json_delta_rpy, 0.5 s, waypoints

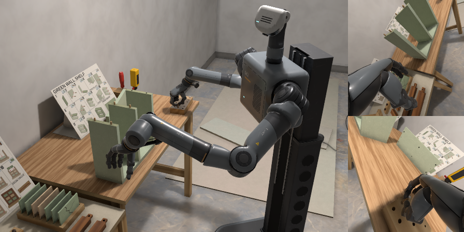R 290 -653 50, 0 -1 -100, 100 -6 0, 0, tips 16 35 107, 24 53 109, 6 44 65, -13 41 58. L 694 146 235, 18 11 -98, -37 93 3, 70, tips 17 -3 124, 27 -90 125, 6 -90 125, -16 -90 121. Base. Camera 764 1305 1092, -20 -85 -48, -97 23 -1

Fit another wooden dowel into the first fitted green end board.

{"right": {"position": {"x": 17.9, "y": 16.2, "z": 44.7}, "rotation": {"roll": 0.1, "pitch": 0.0, "yaw": 0.0}, "thumb": {"thumb_x": 3.9, "thumb_y": 13.1, "thumb_z": -6.1}, "index": {"index_x": -1.0, "index_y": -13.8, "index_z": -9.2}, "middle": {"middle_x": 0.0, "middle_y": 1.0, "middle_z": -1.5}, "ring": {"ring_x": 0.0, "ring_y": 1.1, "ring_z": -1.2}}, "left": {"position": {"x": -0.1, "y": -0.1, "z": 0.2}, "thumb": {"thumb_x": 0.7, "thumb_y": 0.2, "thumb_z": 0.1}, "index": {"index_x": 0.2, "index_y": 0.2, "index_z": 0.0}, "middle": {"middle_x": 0.0, "middle_y": -0.7, "middle_z": 0.0}, "ring": {"ring_x": -0.2, "ring_y": 0.1, "ring_z": -0.1}}}
